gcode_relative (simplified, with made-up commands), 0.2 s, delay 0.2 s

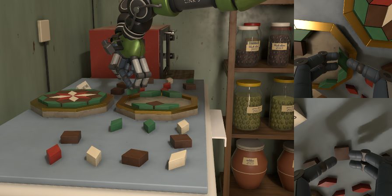R 631 -266 46, 0 0 -100, -35 -94 0, 23, tips 0 -21 130, 12 19 130, -12 19 131. L 556 -28 63, 0 0 -100, 71 -71 0, 14, tips 0 16 130, 12 -16 131, -12 -16 131. Base. Camera 373 928 273, 14 -96 -24, -99 -14 -2

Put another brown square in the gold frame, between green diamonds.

T1 G91 G1 X-0.2 Y0.3 Z-5.6 A0.0 B0.1 C0.5 S32.7
T1 M100 (thumb) 0.0 -2.4 0.0
T1 M100 (index) 0.0 2.5 0.0
T1 M100 (middle) 0.0 2.4 0.0
T2 G91 G1 X0.1 Y-0.6 Z-2.1 A0.0 B0.0 C0.8 S0.0
